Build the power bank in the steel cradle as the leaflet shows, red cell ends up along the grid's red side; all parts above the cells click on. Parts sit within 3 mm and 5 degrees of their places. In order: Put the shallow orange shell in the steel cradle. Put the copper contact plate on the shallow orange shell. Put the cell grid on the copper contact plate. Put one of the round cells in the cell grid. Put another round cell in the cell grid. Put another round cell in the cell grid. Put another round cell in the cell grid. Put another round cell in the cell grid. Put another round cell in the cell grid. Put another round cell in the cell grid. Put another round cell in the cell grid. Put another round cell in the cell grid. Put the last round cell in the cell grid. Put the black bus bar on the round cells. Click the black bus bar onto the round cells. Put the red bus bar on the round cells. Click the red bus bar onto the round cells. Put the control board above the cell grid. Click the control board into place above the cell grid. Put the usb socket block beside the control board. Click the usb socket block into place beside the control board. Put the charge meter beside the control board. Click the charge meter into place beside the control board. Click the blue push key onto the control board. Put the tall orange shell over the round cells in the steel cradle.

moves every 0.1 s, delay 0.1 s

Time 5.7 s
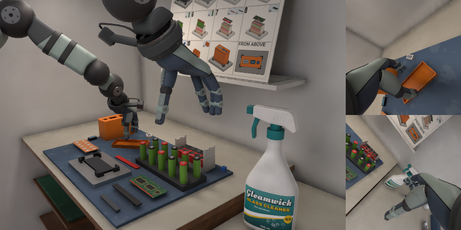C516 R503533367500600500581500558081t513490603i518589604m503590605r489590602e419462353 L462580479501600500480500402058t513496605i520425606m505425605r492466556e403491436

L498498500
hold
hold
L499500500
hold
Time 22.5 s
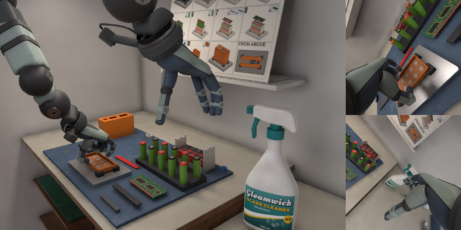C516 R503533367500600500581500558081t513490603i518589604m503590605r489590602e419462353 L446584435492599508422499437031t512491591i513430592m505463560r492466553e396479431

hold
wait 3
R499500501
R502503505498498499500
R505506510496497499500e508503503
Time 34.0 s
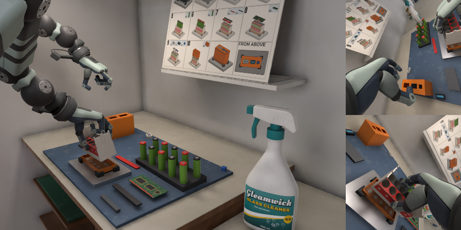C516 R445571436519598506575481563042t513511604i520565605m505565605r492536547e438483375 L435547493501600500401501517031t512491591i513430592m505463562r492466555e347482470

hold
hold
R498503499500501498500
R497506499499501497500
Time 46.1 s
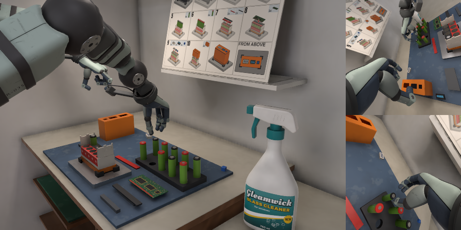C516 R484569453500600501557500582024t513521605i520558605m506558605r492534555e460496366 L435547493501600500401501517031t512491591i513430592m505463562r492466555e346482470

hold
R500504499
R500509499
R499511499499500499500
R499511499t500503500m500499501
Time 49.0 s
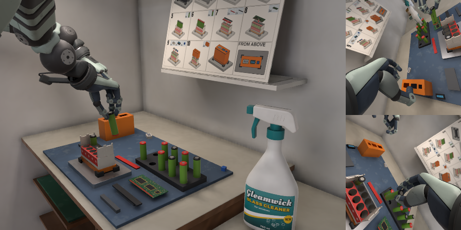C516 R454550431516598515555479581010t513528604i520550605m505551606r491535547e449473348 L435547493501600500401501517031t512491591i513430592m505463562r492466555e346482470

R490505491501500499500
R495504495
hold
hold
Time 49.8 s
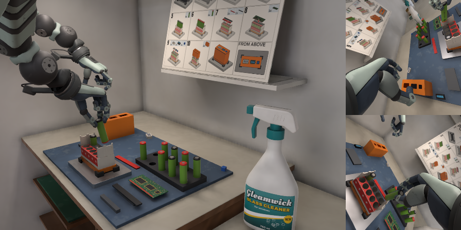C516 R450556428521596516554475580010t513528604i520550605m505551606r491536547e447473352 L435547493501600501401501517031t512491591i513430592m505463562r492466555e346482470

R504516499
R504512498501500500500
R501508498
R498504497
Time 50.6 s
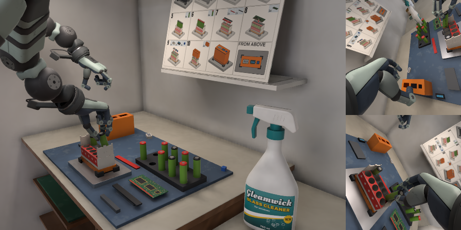C516 R451563428515598512555482581010t513528604i520550605m505551606r491536547e451478354 L435547493501600500401501517031t512491591i513430592m505463562r492466555e346482470

R507501504493500510500
R505503503495500507500t500515495
R503505501497500503500
R501503500
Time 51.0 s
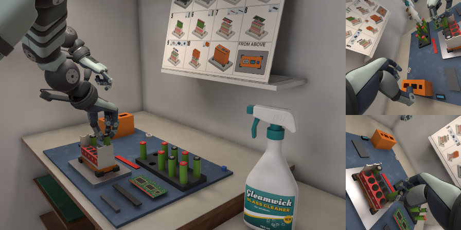C516 R454565430505600503557495582010t512528604i520550605m505551606r491536547e455480353 L435547493501600500401501517031t512491591i513430592m505463562r492466555e346482470

hold
hold
hold
R500504499
R499509499t500511496i499495498m500493497
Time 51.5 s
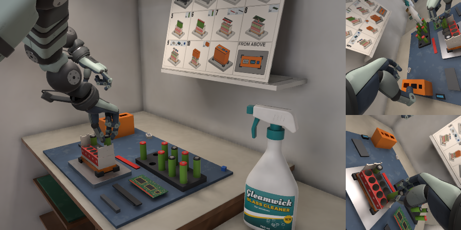C516 R454565430505600503557494582010t512528604i520550605m505551606r491536547e455481353 L435547493501600500401501517031t512491591i513430592m505463562r492466555e346482470

R499508499t500504499i500498499m500498499
R500505499t500499500i500501500m500501500
hold
Rt500499500i500501500m500501500
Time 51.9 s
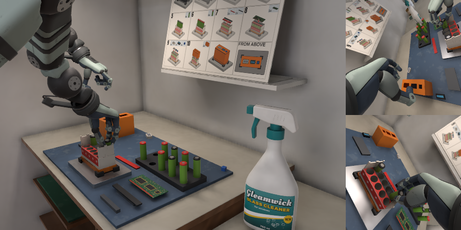C516 R453569430505600503557495582013t512526605i520551605m505553606r491536547e456482355 L435547493501600500401501517031t512491591i513430592m505463562r492466555e346482470

R500496498i500501500m500501500
R501492498t500497500i500503500m500503500
R508487500500501501500
R517485502500504501500t500499500i500501500m500501500r500499501
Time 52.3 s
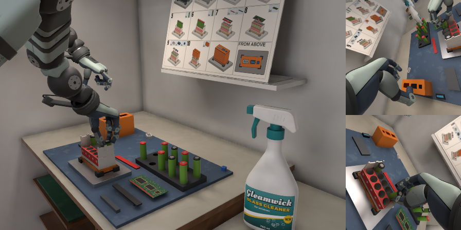C516 R454566430505600503557495582017t512525605i520553605m505555606r491536547e456481353 L435547493501600500401501517031t512491591i513430592m505463562r492466555e346482470

R532493504499507501500t500497500i500503500m500503500r500499503
R545501507499508501500i500503500m500502499r501498505
R550506508500509502500r501498505e514517503
R551508507500510501500r500499505e513519506
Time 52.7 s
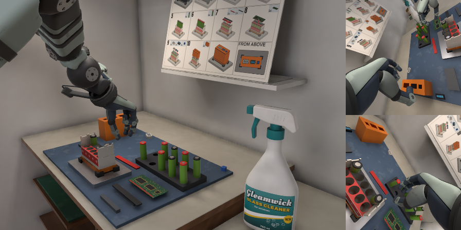C516 R470565432503600502565497576022t512522605i520556605m505557606r491534550e460485352 L435547493501600500401501517031t512491591i513430592m505463562r492466555e346482470

R550508507499510501500m501500500r500500504e510519510
R548507507499509501500
R539505506500507501500
R527503504501505500500
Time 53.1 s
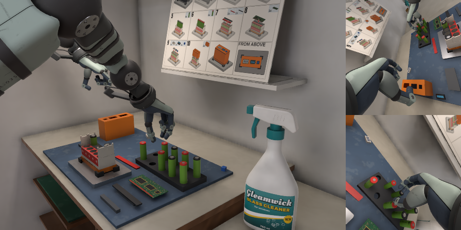C516 R492569435501600500576500565023t512521605i520557605m506558605r492534555e463492356 L435547493501600500401501517031t512491591i513430592m505463562r492466555e346482470

R514502501501503500500
R504500499500501500500
hold
hold
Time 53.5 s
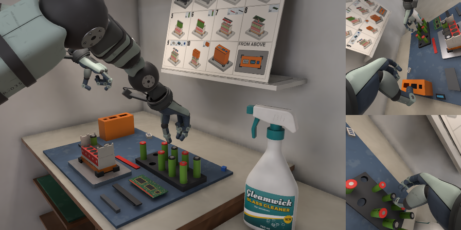C516 R498570436500600500578500563023t512521605i520557605m506557605r492534555e463493358 L435547493501600500401501517031t512491591i513430592m505463562r492466555e346482470

R499504498
R500509498501501500500
R500512498
R500512498t500502500i499498500m500498500
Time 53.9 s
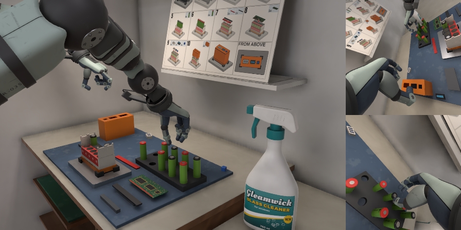C516 R498572436500600500579500562023t512521605i520557605m506557605r492534555e464495358 L435547493501600500401501517031t512491591i513430592m505463562r492466555e346482470

R500510498t500506500i499495500m500495500
R500508498
R499505499t500505500i500495500m500495500
R499503499i500495500m500495500
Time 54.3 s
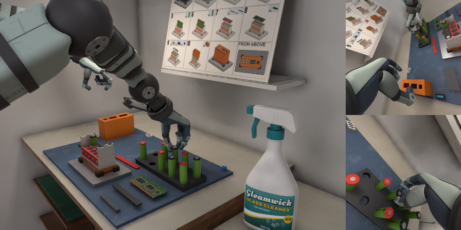C516 R498577436500600500579500562015t512526605i520553605m506553605r492534555e465497359 L435547493501600500401501517031t512491591i513430592m505463562r492466555e346482470

Rt501500500i501500500m500495500
Rt501504499i500498499m500499499
Rt501510497i499497499m499498499r500500499
Rt501513496i499495498m499498498r500500497
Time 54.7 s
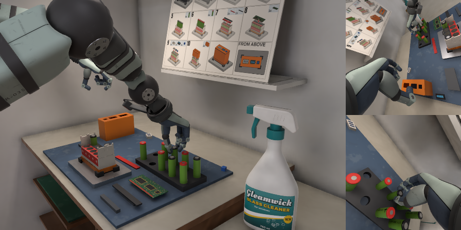C516 R498577436500600500579499562013t513525605i520552605m506550606r492534555e465497359 L435547493501600500401501517031t512491591i513430592m505463562r492466555e346482470

Rm499496498
Ri499494498
R500499499r500500498
R500494499r500500498
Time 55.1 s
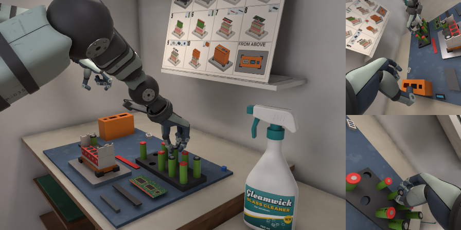C516 R498577436500600500579500562011t512528604i520552605m505551605r492534552e465497359 L435547493501600500401501517031t512491591i513430592m505463562r492466555e346482470

R498488498
R491482498501500499500m500495498r500500498
R482479499502500498500t501511497i499493498r500500498
R468480499503500497500
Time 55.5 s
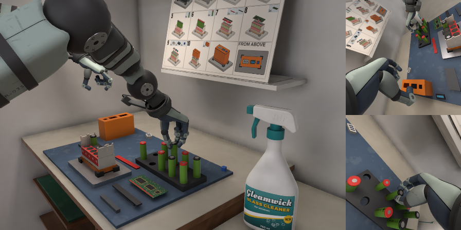C516 R495572436501600501579498562011t512528604i520552605m505551605r492534550e463493357 L435547493501600500401501517031t512491591i513430592m505463562r492466555e346482470

R455481500503500496500r500501498
R450482500503500495500t501512496
R450484501504501495500e481485509
R451485500504501496500r500501499
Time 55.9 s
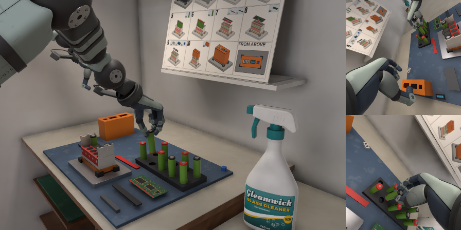C516 R476563437508599506578490562011t512528604i520552605m505551605r492535548e455484359 L435547493501600500401501517031t512491591i513430592m505463562r492466555e346482470

R451485500504500496500t501513496i499493498
R450485500504500496500r500501499
R451485500503500496500i498492498m500494498
R458487499503500497500r500501500
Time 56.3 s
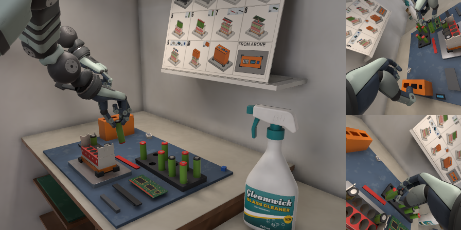C516 R454557439514598513577481561011t512528604i520552605m505551605r492536547e442477365 L435547493501600500401501517031t512491591i513430592m505463562r492466555e346482470

R466490499503500498500
R475492499502500498500
R484495499
R492497499
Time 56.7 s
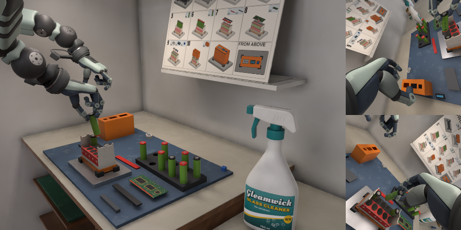C516 R440553440518597516576476560011t512528604i519552606m505550605r492536547e433474368 L435547493501600500401501517031t512491591i513430592m505463562r492466555e347482470

hold
hold
hold
hold
R501508498503500499500
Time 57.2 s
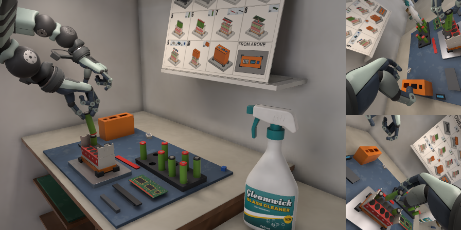C516 R439552440518597516576476560011t512528604i519552606m505550605r492536547e432474369 L435547493501600500401501517031t512491591i513430592m505463562r492466555e347482470

R503516498504499499500
R504518499503499500500e507511510
R504515501e506512510
R503511501
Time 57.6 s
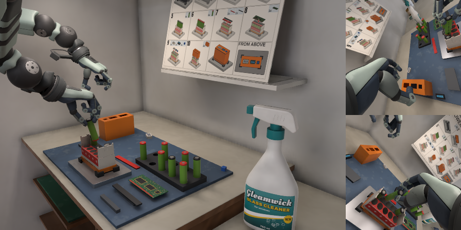C516 R440558440519596520575473560011t512528604i519552606m505550605r492536547e434477371 L435547493501600500401501517031t512491591i513430592m505463562r492466555e347482470

R501508499t500513496i499492497
R498504497
R496501496499500500500
R499499498496500504500
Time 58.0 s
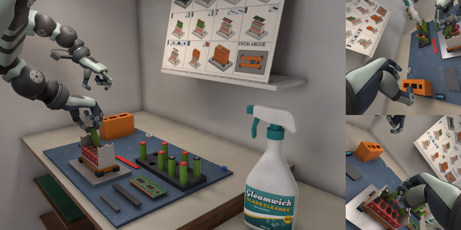C516 R441562441518596520575473560011t511528604i520551605m505550605r492536547e435479373 L435547493501600500401501517031t512491591i513430592m505463562r492466555e346482470

R504499502494500508500
R507500504492500510500
R507501504492500509500
R505503503495500506500
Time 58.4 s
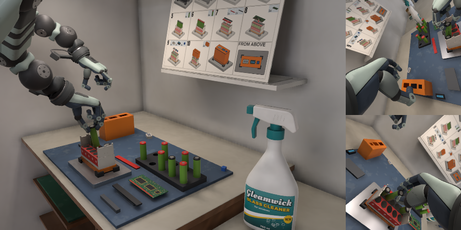C516 R442562442507599510578488562011t511527604i520551605m505550605r492536547e440481371 L435547493501600500401501517031t512491591i513430592m505463562r492466555e347482470

R502505501498500503500
R501504499499500501500
hold
R500499499
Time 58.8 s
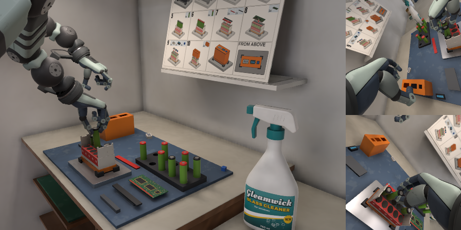C516 R443564442502600506578494562011t511527604i520551605m505550605r492536547e442482371 L435547493501600500401501517031t512491591i513430592m505463562r492466555e346482470

hold
R500500499
R500508499
R500515498t502510497i499495498m500496498
R499515498t501503499i500498499m500499499
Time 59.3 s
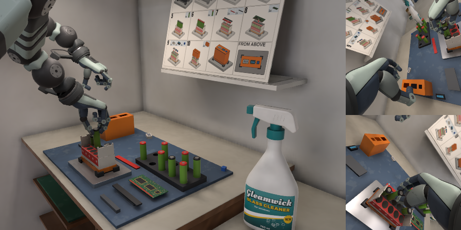C516 R443566443503600506578494562011t511527604i520551605m505550605r492536547e442483372 L435547493501600500401501517031t512491591i513430592m505463562r492466555e346482470

R500510499t500499500i500501500m500501500
R500505498
R500500498t500499500i500501500m500501500
R499496498i500501500m500501500
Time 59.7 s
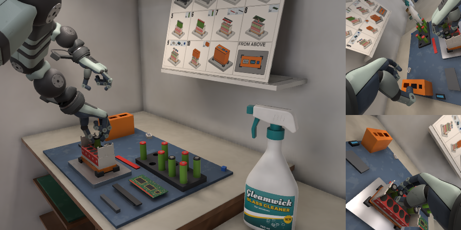C516 R443571443502600506578494562014t511526605i520552605m505552605r492536547e442485374 L435547493501600500401501517031t512491591i513430592m505463562r492466555e346482470

R500492498t500498500i500503500m500503500
R505487497t500498500i500502500
R512483494m500501500r500500501
R525487489499500501500t501497500i500503500m500503500r500499504
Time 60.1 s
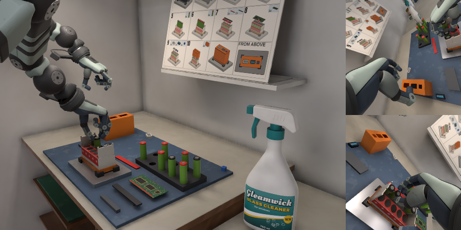C516 R445567442503600506578494562018t511524605i520555605m505554605r492536547e443482370 L435547493501600500401501517031t512491591i513430592m505463562r492466555e346482470

R537494484m500503500
R541498482499500501500t502498500r500499504e528505477
R542500482499500500500r500499504
R542500483499500500500r500499504
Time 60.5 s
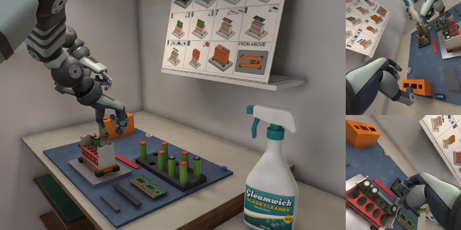C516 R461565435501600504578496562023t512521605i520557605m505557605r492535551e454483359 L435547493501600500401501517031t512491591i513430592m505463562r492466555e346482470

R541500483499500500500r500499503
R541500483499500500500
R542501483499500500500
R542503483499500500500r500500501
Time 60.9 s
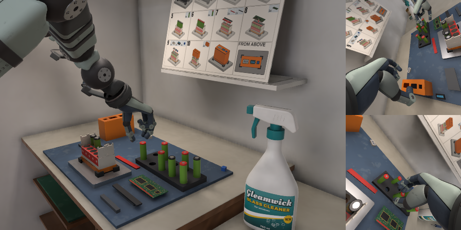C516 R480565427501600502578497562024t513521605i520557605m505557605r492534555e462485349 L435547493501600500401501517031t512491591i513430592m505463562r492466555e346482470

R539505483499500500500
R530508487499500500500
R519509491
R509506495
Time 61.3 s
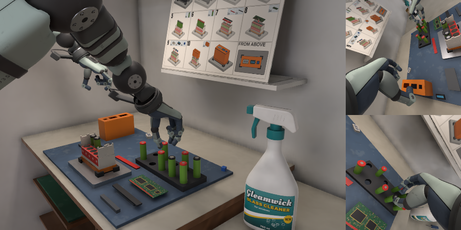C516 R495568421501600501578499562024t513521605i520557605m505557605r492534556e466489343 L435547493501600500401501517031t512491591i513430592m505463562r492466555e346482470

R502502498500500500500
hold
hold
hold
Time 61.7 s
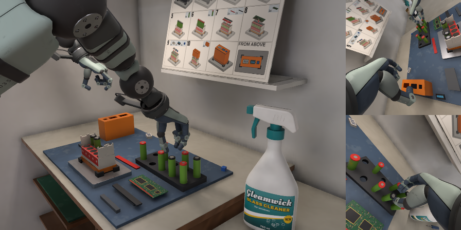C516 R496570420501600500578499562024t513521605i520557605m505557605r492534556e467490343 L435547493501600500401501517031t512491591i513430592m505463562r492466555e346482470

hold
R499503499
R499508499
R499511499500500501500e506510502
R500512499t500502500i500498500m500498500
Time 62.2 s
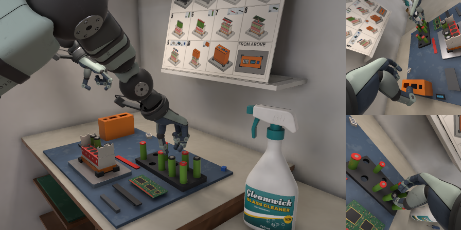C516 R496572420501600500578499562024t513521605i520557605m505557605r492534556e468492344 L435547493501600500401501517031t512491591i513430592m505463562r492466555e346482470

R500510498t500505500i500495500m500495500
R499508498t500505500
R499505499t500505500i500495500m500495500
R500503499t500505500i500495500m500495500
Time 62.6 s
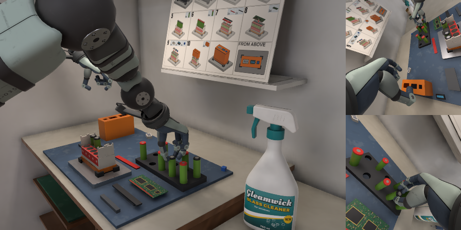C516 R496576420500600500579500562016t513525605i520554605m505554605r492534556e469493344 L435547493501600500401501517031t512491591i513430592m505463562r492466555e346482470

Rt500499500i500495500m501495500
Rt500503499i500499499m500499499
Rt501509497i499497499m500498498r500500498
Rt502516495i499496498m500496497
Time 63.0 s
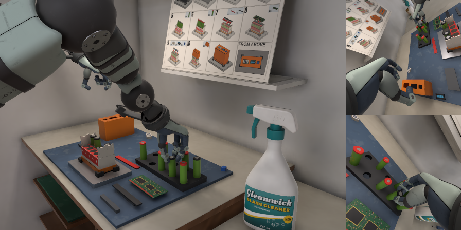C516 R496577420500600500578500562013t513524605i520550606m505550606r492534556e469494344 L435547493501600500401501517031t512491591i513430592m505463562r492466555e346482470

R499499499t502516495i499494498m500494497r500500497
R499495499
R499489499t501514496r500500498
R499480499501500499500i498493498r500500498
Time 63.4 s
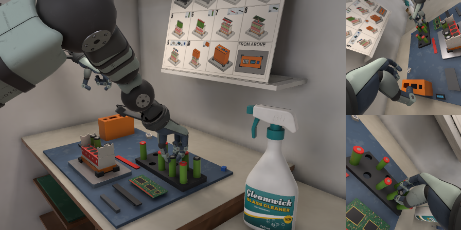C516 R496576420500600500578500562011t513528604i521551605m505551605r492534553e469493344 L435547493501600500401501517031t512491591i513430592m505463562r492466555e346482470

R497472499502500498500r500500498
R489466500502500497500
R480463502502500497500r500500498
R469469506503500497500
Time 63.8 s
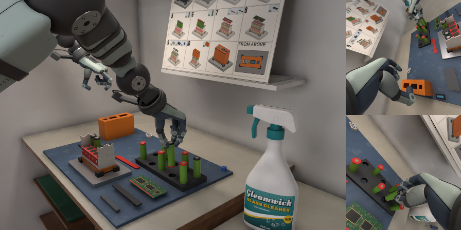C516 R493563421503600503578496562011t513528604i520551606m505551605r492534551e464485342 L435547493501600501401501517031t512491591i513430592m505463562r492466555e346482470

R461478509503500496500
R457485510503500496500r500501498
R455489510503500497500e482489517
R455491509503500497500
